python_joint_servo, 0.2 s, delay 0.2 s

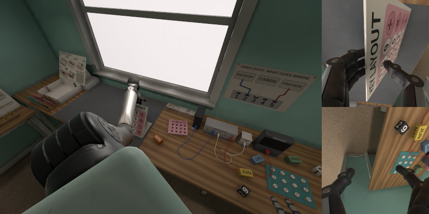R joints -7 -3 5 124 -39 -98 -7, 465 -224 996, 35 -8 -93, 74 64 22, 85, tips 0 -52 145, 23 102 129, 0 50 147, -23 102 129. L joints 18 28 45 69 -4 -96 -22, 407 732 971, -2 15 -99, -90 -43 -5, 33, tips 0 26 145, 23 -25 147, 0 -25 147, -23 -25 147. Torso joints 920. Base. Head 50 44. Camera 106 65 1650, 46 55 -70, 77 -64 0
right.servo_j([-0.117, -0.050, 0.088, 2.160, -0.682, -1.705, -0.116])
right.gripper.move(0.085)
right.move_thumb(0.000, -0.052, 0.145)
right.move_index(0.023, 0.102, 0.129)
right.move_middle(0.000, 0.050, 0.147)
right.move_ring(-0.023, 0.102, 0.129)
left.servo_j([0.307, 0.497, 0.790, 1.210, -0.061, -1.672, -0.389])
left.gripper.move(0.033)
left.move_thumb(0.000, 0.026, 0.145)
left.move_index(0.023, -0.025, 0.147)
left.move_middle(0.000, -0.025, 0.147)
left.move_ring(-0.023, -0.025, 0.147)
torso.move(0.920)
base.move(0.000, 0.000, 0.000)
head.move(0.873, 0.768)

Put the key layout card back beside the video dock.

right.move_index(0.023, 0.102, 0.130)
right.move_middle(0.000, 0.049, 0.147)
right.move_ring(-0.023, 0.102, 0.130)
left.servo_j([0.308, 0.496, 0.790, 1.211, -0.061, -1.671, -0.390])
left.gripper.move(0.022)
left.move_thumb(0.000, 0.020, 0.145)
left.move_index(0.023, -0.019, 0.147)
left.move_middle(0.000, -0.018, 0.147)
left.move_ring(-0.023, -0.019, 0.147)
